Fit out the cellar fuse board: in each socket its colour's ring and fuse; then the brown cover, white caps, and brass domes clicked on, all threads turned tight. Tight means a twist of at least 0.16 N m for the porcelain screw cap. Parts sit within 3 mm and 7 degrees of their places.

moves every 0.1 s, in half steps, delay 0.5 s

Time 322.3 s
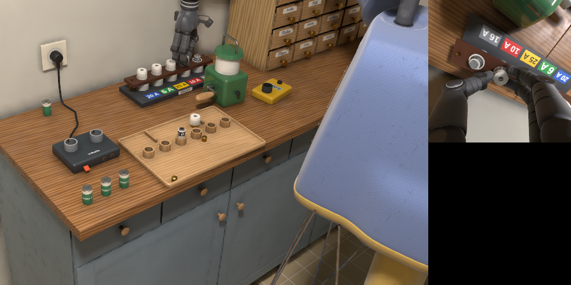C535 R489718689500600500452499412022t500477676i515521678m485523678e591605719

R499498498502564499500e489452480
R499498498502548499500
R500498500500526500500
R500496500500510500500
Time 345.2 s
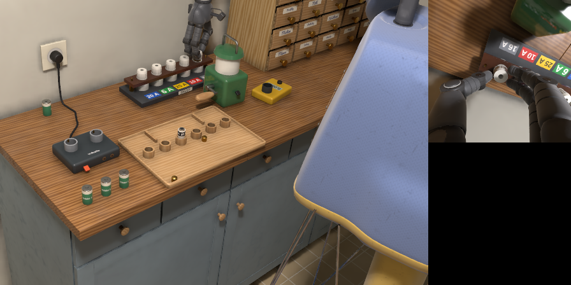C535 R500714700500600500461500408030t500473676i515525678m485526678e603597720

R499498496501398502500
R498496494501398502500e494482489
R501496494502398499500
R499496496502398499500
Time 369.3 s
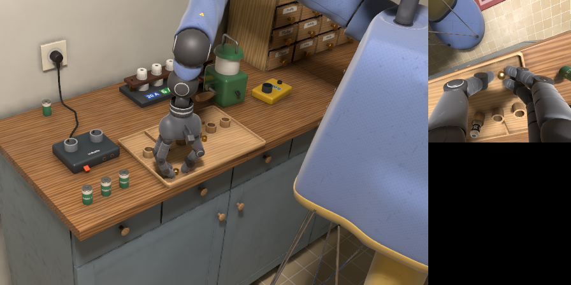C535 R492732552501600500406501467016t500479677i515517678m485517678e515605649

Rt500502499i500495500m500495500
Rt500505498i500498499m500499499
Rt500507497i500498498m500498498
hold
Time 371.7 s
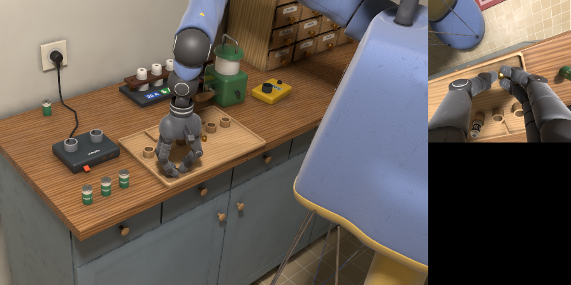C535 R491732552500600500406500467003t500485677i515510678m485511678e515605649

R502488499
R502490499
R502492499
hold
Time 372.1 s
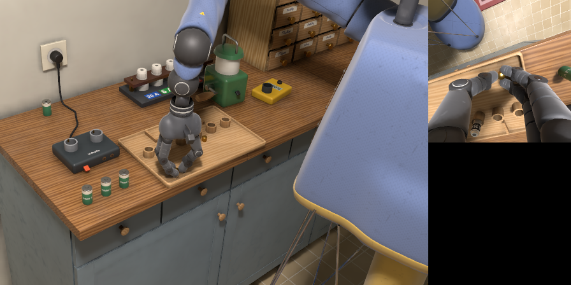C535 R491732552500600500406500467003t500486677i515511678m485511678e515604649

hold
hold
hold
R498484504500498500500
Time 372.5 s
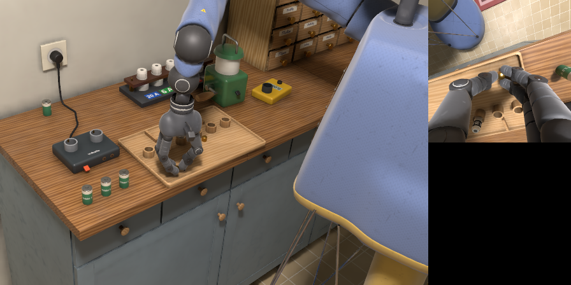C535 R491729552500600500406500467003t500486677i515511678m485511678e516603649

R493462516500494500500
R481432544500486500500e539446535
R472412570500478500500
R459418595500466500500
R452440612500456500500
R447468621500448500500e559470566
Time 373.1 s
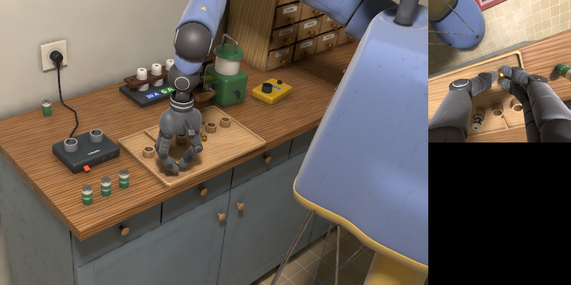C535 R491727553500600500406500466003t500486677i515511678m485511678e517602650

R447486621500442500500e551478556
R448496620503438500500e544484547
R447498618503436500500e540486540
R448496620501436502500e538488534
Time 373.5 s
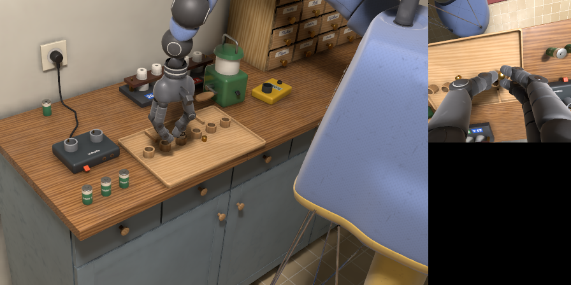C535 R484712569500600500414500449003t500486677i515511678m485511678e527591660

R448494620501438502500e533490530
R448496620501438502500e526490522
R446496620501438502500e520490515
R446496620503440503500e516492510
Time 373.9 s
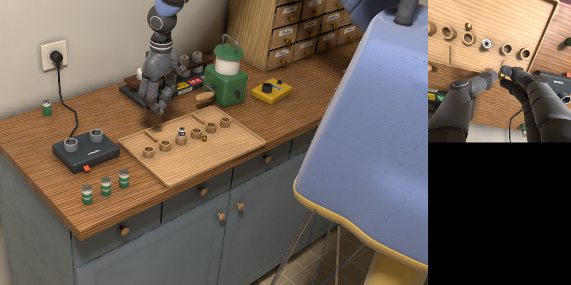C535 R471710598501600500448500415003t500486677i515511678m485511678e540585674

R449496617503446503500e509494505
R455498609503456500500
R459498595503466500500
R471508565503478503500
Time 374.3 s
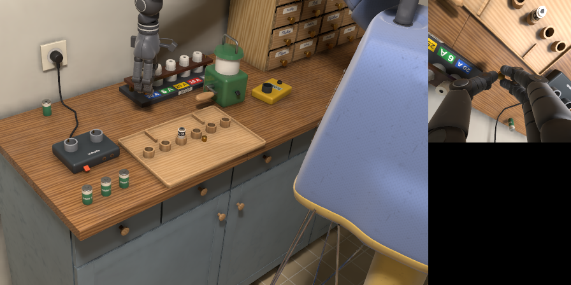C535 R462709621501600499485500401003t500486677i515511678m485511678e546583678

R482518535503488503500
R495524512
R497522500
R502516496
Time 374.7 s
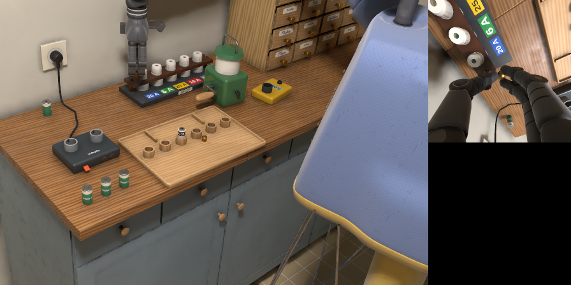C535 R451709646501600500520499402003t500486677i515511678m485511678e548581680

R500508497
hold
hold
hold
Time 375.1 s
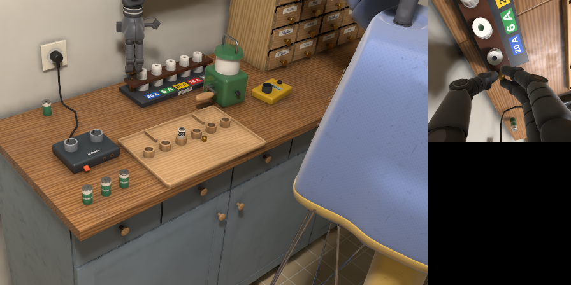C535 R448713653500600500528500404003t500486677i515511678m485511678e547583681

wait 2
R502500496
R502504496
R502506496
R502508496
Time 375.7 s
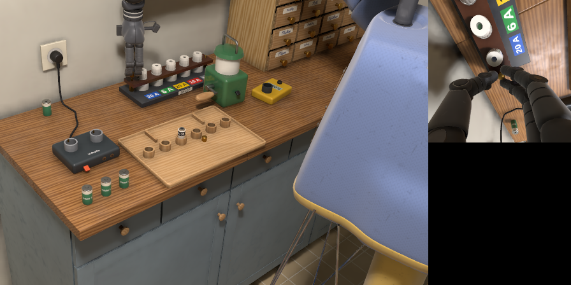C535 R448715653500600501528501404003t500486677i515511678m485511678e547585681

R502508496
R500508497
R500506497
R500506497e492506496
R500504497
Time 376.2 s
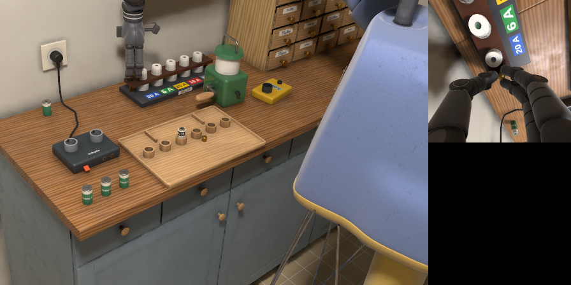C535 R448717653500600501528501404003t500486677i515511678m485511678e546586681

R500496497
hold
R500498497
hold
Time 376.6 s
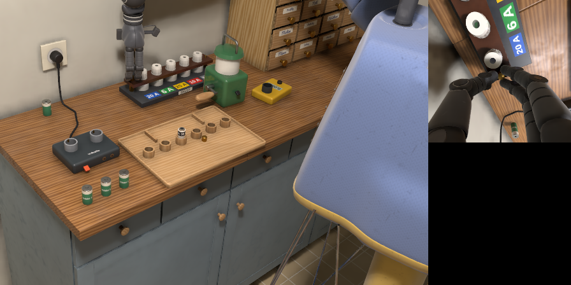C535 R448719653500600500528501404003t500486677i515511678m485511678e546587682

hold
hold
hold
R502498496t500503499i500499500m500498500
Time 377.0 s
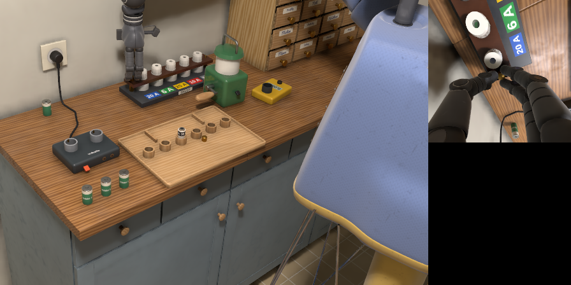C535 R448719653500600501528501404003t500486677i515510678m485511678e546586681

Rt500500499i500502500m500501500
R502496496t500497499i500505500m500504500
Rt500497499i500506500m500505500
Rt500497500i500505500m500505500
R500498497
R500496497i500501500m500501500
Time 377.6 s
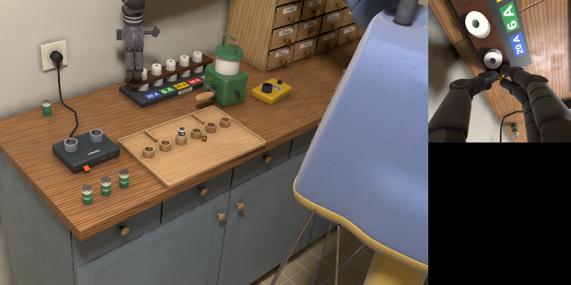C535 R448719653500600501528501404003t500486677i515511678m485511678e546586681

R500492497
R500486497
R502480496t500501500
R502478496
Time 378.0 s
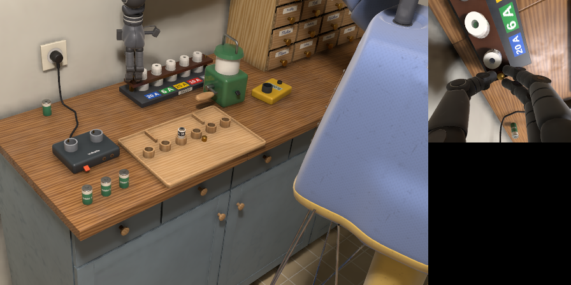C535 R448719653500600501528501404011t500482676i515516678m485516678e546586681

R500482497
R500490497
R500494497
hold
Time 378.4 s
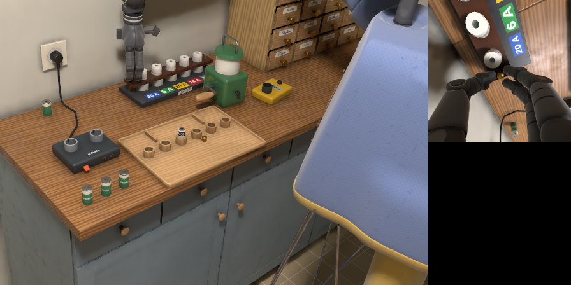C535 R448717653499600501528501404013t500482677i515517678m485517678e546585681

hold
Rt500501500i500499500m500499500
Rt500505500i500495500m500495500
hold
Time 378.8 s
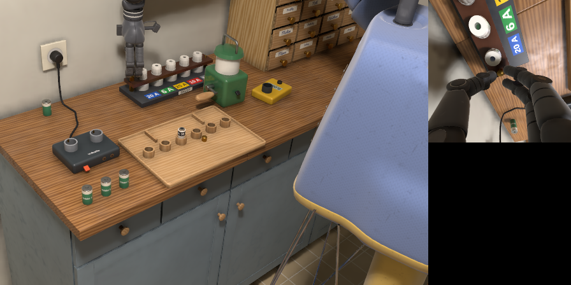C535 R448715652500600501528501404012t500482677i515517678m485517678e547584681

Rt500505500i500495500m500495500
Rt500505500i500495500m500495500
Rt500505500i500495500m500495500
Rt500501500i500499500m500499500
Rt500512495i500491496m500491496
Rt500525486i500480490m500480490
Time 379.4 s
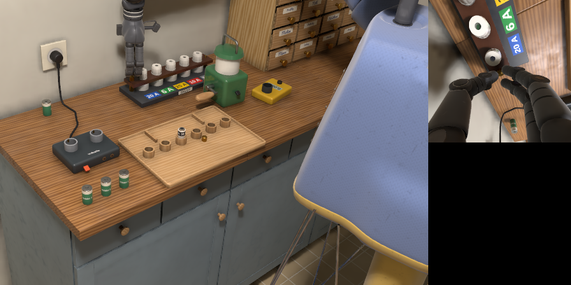C535 R448715652500600501528501404004t500487677i515513678m485513678e547584681

Rt500535475i500471483m500471483
Rt500528481i500477487m500476487
R500502497t500521486i500483491m500482491
R500504497t500515491i500487494m500487494
